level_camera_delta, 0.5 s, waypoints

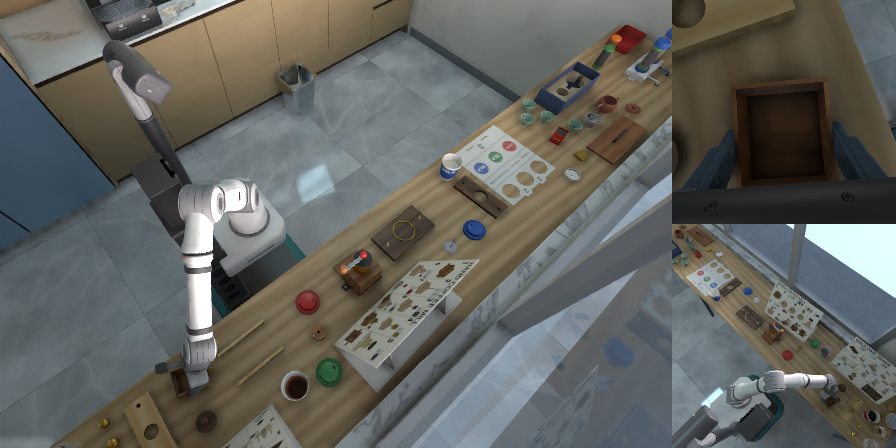R -425 1183 152, -38 90 -19, -43 1 90, 77. Base. Camera 1212, 1 87 50, 100 -1 0

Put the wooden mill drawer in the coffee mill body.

R527450529500489500491 B500500500
